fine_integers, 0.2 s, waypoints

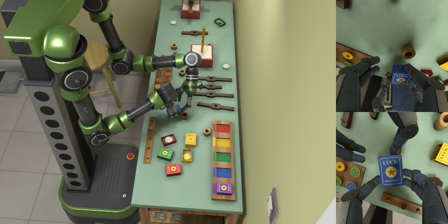R 408 49 830, 19 9 -98, 43 -90 0, 43, tips 0 -31 145, 12 30 146, -12 30 146. L 451 101 825, -36 -17 -92, 43 -90 0, 53, tips 0 36 146, 12 -34 147, -12 -34 147. Base. Camera 481 -1127 2259, -5 63 -77, 100 7 0
40759,4943,83011,-29991,-6787,-3148,4318,0,-3059,14548,1152,2959,14636,-1152,2979,14600,45145,10067,82463,29160,6584,-6027,5274,0,3573,14610,1151,-3410,14673,-1152,-3411,14681,0,0,0

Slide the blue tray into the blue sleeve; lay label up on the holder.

41288,4299,83157,-30031,-6659,-3137,2811,0,-2097,14350,1152,2197,14506,-1151,2255,14501,45999,10451,82603,29169,6513,-6054,4513,0,3173,14510,1151,-3110,14673,-1151,-3111,14681,-2,-1,1
